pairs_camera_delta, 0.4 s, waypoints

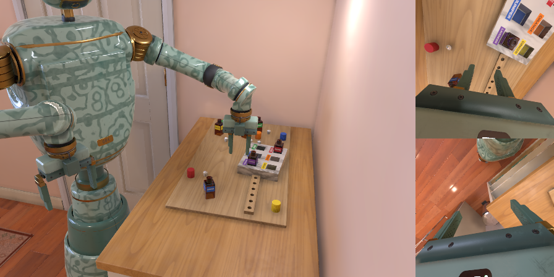R -348 141 820, -1 89 45, 66 -34 67, 110. L 107 40 1097, 0 89 46, 99 7 -15, 45. Base. Camera 1526, 0 -89 -45

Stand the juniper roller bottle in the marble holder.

R: position x=+0 y=+0 z=+0 | L: position x=-101 y=+63 z=-77 rotation rx=+0.0 ry=-20.3 rz=-10.2 | base forward=+0 left=+0 turn_left=+0.0
